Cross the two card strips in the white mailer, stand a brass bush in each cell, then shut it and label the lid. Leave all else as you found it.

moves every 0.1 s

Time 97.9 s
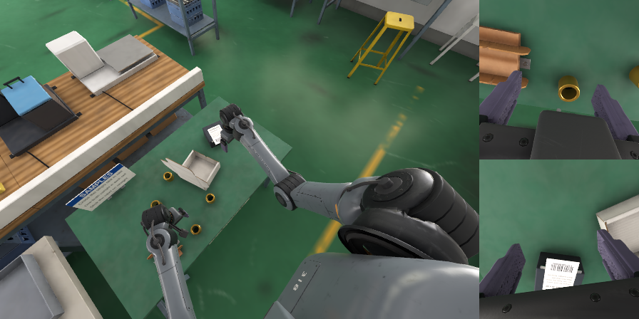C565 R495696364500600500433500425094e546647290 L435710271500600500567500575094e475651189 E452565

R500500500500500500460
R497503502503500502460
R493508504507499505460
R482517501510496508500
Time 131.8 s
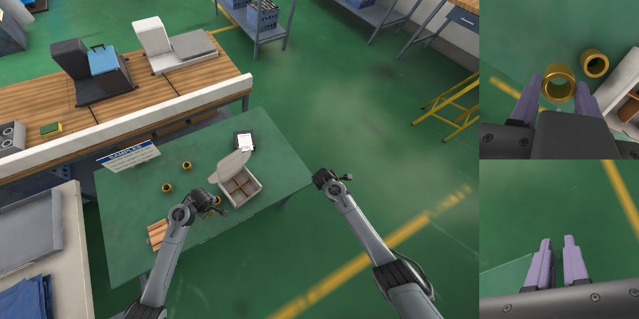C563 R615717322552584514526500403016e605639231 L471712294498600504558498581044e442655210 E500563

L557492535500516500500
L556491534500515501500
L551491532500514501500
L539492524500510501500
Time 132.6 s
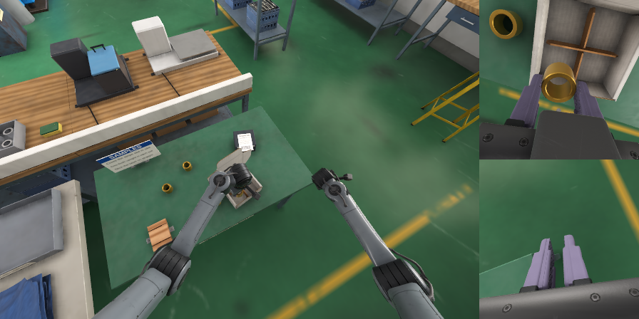C563 R615717322552584514526500403016e605639231 L502708314496600504579500561044e455646239 E500563

hold
L500500500
L499507500
L499515500
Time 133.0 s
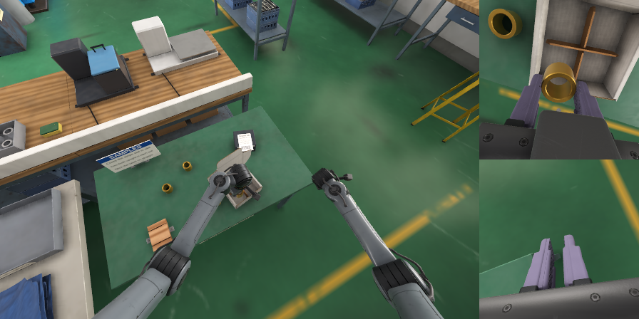C563 R615717322552584514526500403016e605639231 L502708313497600504579500561044e454646239 E500563

L499521500
L500525500
L500526500
L500523500
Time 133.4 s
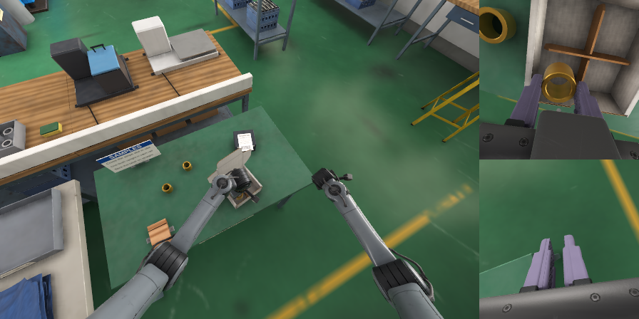C563 R615717322552584514526500403016e605639232 L502720313496600504579501561044e452645242 E500563

L499519500
L499515500
L500511501
L501508500501500500510
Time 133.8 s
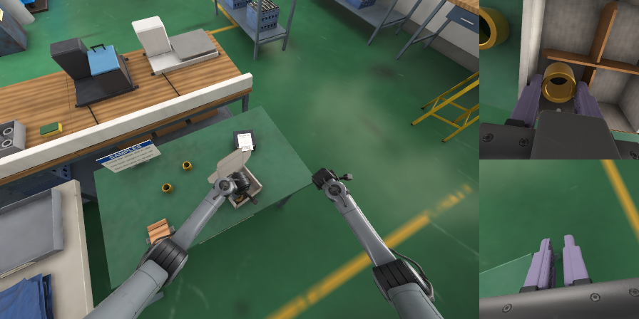C563 R615717322552584514526500403016e605639231 L501727313496600504579500561044e452644245 E500563

L500504500500500500504
hold
hold
hold
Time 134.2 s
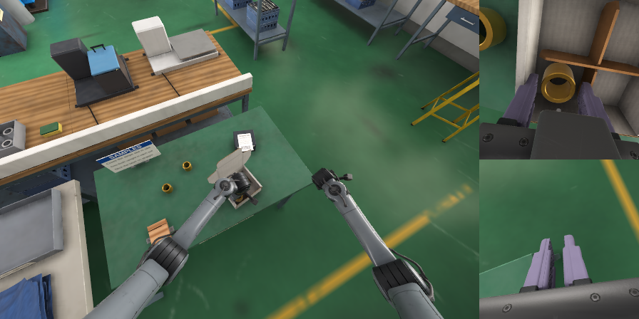C563 R615717322552584514526500403016e605639231 L502728314497600504579500561054e453644245 E500563

hold
L500499500
L500493500
L500484500
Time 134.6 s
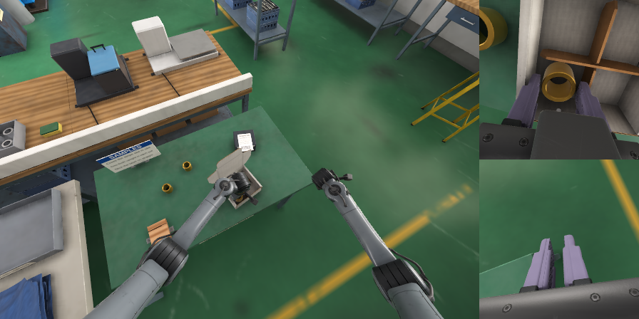C563 R615717322552584514526500403016e605639231 L502727313497600504579500561048e452644244 E500563

L498476499
R500500500500501500500 L493473498501499500521
L475482495503496502500
L457495491504494504500
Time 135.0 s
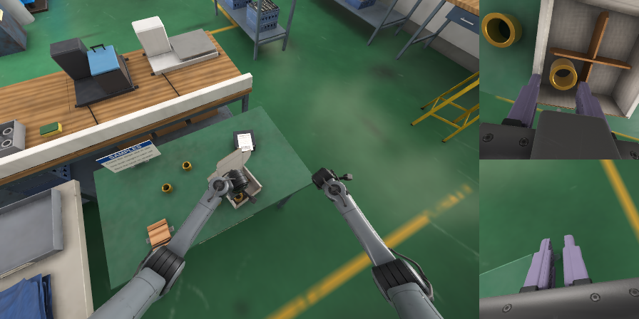C563 R615717322552584514525500403016e604639232 L497717312496600506578499563048e449647238 E500563

L449502489503493504500
R500500500501501500500 L451502489503493503500
L463500492503495502500
L477500495501497502500
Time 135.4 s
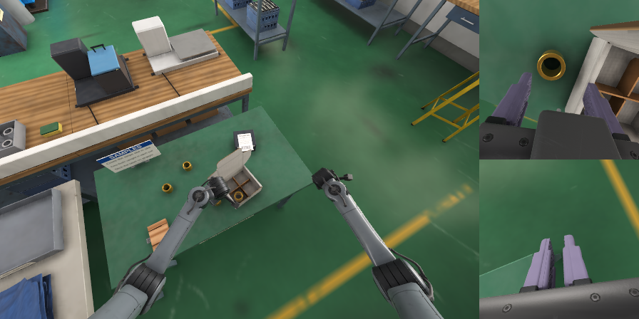C563 R615717322552584514524501403016e605639232 L478718308490599510572500569069e436651228 E500563

R500500500 L490500498
L497500500
L500500500500500500500
L500500500
L500501500500500500492
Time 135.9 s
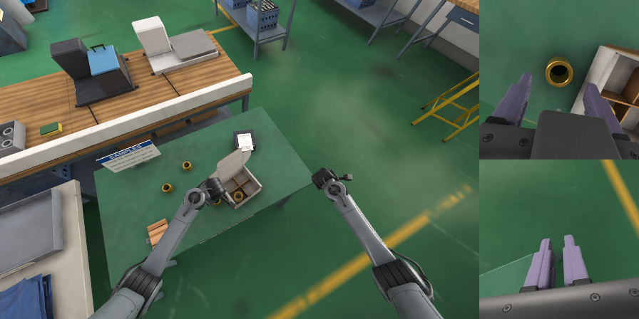C563 R615717322552584514524501403016e605639232 L474717307489599510571500571069e435651226 E500563

L499507501e496498506
L499513502
L500518502
L501521501
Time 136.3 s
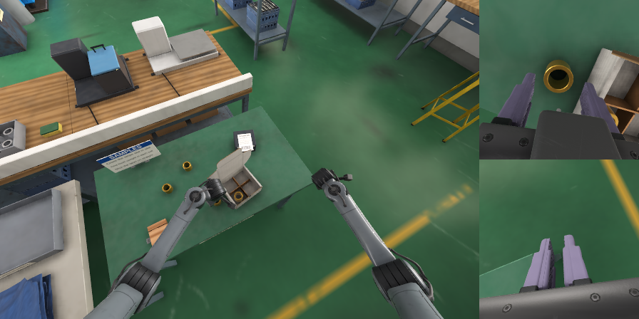C563 R615717322552584514524501403016e605639232 L474723308489599510571501571061e433650229 E500563

L500519500
L499515500
L500509500
hold
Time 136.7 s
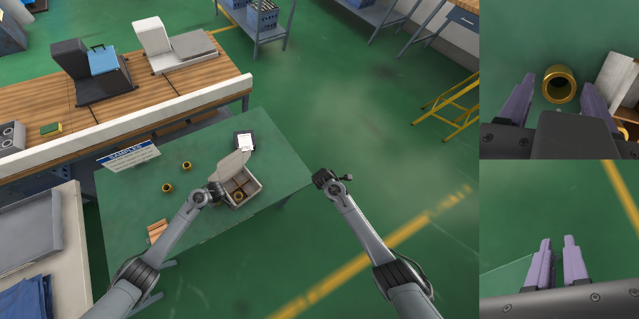C563 R615717322552584514524501403016e605639232 L473730308489599510571501571061e432650232 E500563

hold
L500499500501500500460
L500500500500500500460
L500500500500500500460
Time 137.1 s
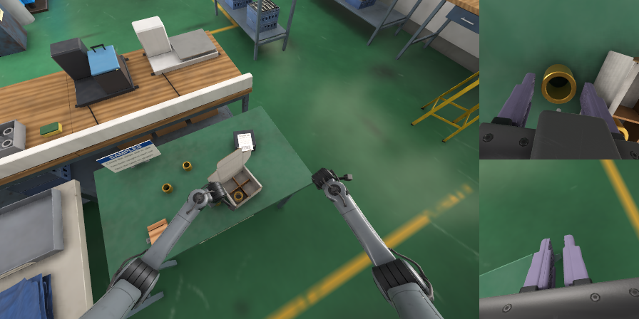C563 R615717322552584514524501403016e605639232 L473730308489599511571500571061e432650232 E500563

hold
L500500500500500500460
L500500500500500500490
L500499500500500500490
L500491500500500500490
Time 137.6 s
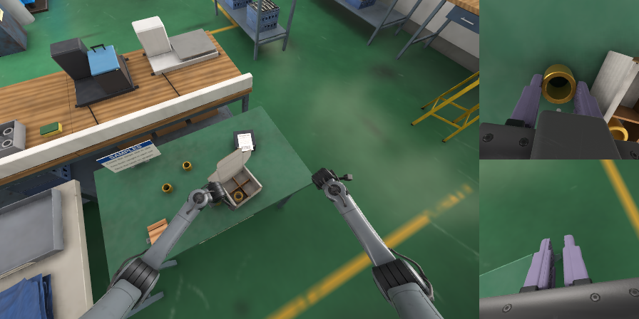C563 R615717322552584514524501403016e605639232 L473729308489599511571500571044e432650231 E500563

L500481500
L501471501
L503463503500501500500
L512464515501504501500
